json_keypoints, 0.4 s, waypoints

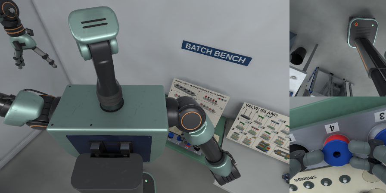R 252 -407 841, -1 -2 -100, 63 78 -2, 30, tips 0 -26 130, 12 20 131, -12 23 131. L 338 392 1446, 0 0 -100, 0 -100 0, 126, tips 0 75 145, 12 -74 147, -12 -74 147. Base. Camera -235 -92 1882, 66 0 -75, 0 -100 1
{"right": {"points": [252.7, -404.3, 960.6, 235.8, -426.6, 841.2, 267.4, -387.3, 840.0], "thumb": [0.0, -26.0, 129.9], "index": [11.5, 20.5, 130.6], "middle": [-11.5, 22.5, 130.9]}, "left": {"points": [337.9, 392.7, 1566.0, 337.7, 319.4, 1446.1, 337.8, 465.5, 1445.9], "thumb": [0.0, 75.2, 145.4], "index": [11.5, -74.1, 146.5], "middle": [-11.5, -74.1, 146.5]}, "base": [0.0, 0.0, 0.000]}

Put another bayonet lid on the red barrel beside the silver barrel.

{"right": {"points": [254.7, -405.7, 956.0, 234.9, -412.0, 836.4, 269.7, -402.9, 835.6], "thumb": [0.0, -9.0, 119.8], "index": [11.5, 8.5, 125.6], "middle": [-11.5, 8.6, 124.9]}, "left": {"points": [338.3, 392.3, 1566.1, 338.1, 319.1, 1446.1, 338.2, 465.2, 1446.0]}, "base": [0.1, 0.3, 0.001]}
